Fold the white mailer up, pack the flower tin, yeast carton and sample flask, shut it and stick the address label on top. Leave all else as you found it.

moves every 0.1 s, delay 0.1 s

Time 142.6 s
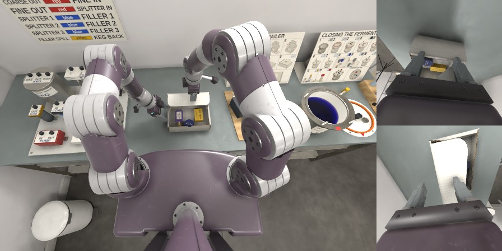C566 R505665367499599517505517402068e526559314 L470702354543590501496501600071e447582330 E500566

L501507499
hold
hold
hold
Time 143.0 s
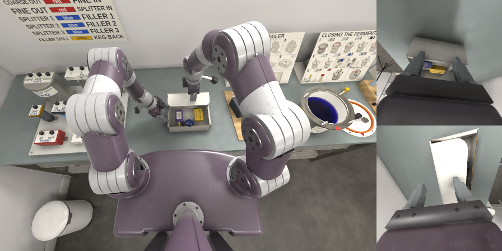C566 R505665367499599517505517402068e526559314 L470703355543590501496500600070e447585332 E500566

R501511490487501499475
R499520479476501499477
R498524476
R499526476499500500503
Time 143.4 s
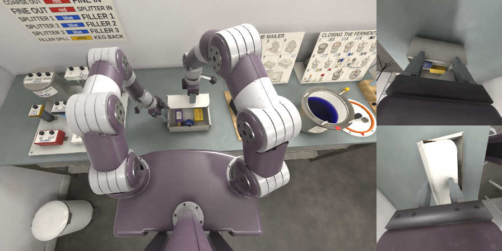C566 R505671361500600496504496400045e524563319 L470703355543590501496500600070e447585332 E500566

R501527477507500501500
R502528481509501501500
R502527487510501500500
R502526491511500500500 Le501503503
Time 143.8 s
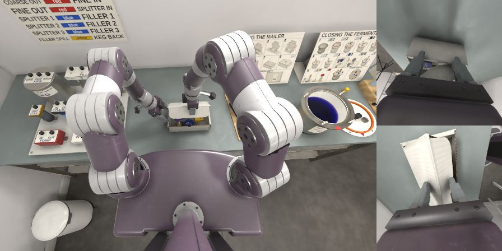C566 R505682353500600506504506400049e522566318 L470703355543590502496500600070e447585332 E500566

R501521495509500501500
R501515498505500501500
R501513500503500500500e497512500
R501512500
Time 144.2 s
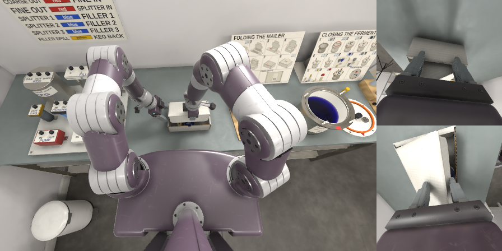C566 R505689350499598517504517402049e520570315 L470703355543590502496500600070e447584333 E500566

R500508502
hold
hold
L501504499
R501502502499500500517
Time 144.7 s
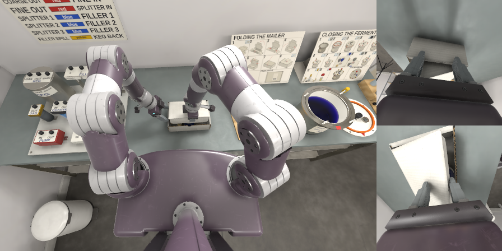C566 R505692350499598518504518402049e519572315 L470703355543590502496500600070e447584333 E500566

R501505502497500500500
R501510502494501500529
R501511500491501500500
R502510496490500499504
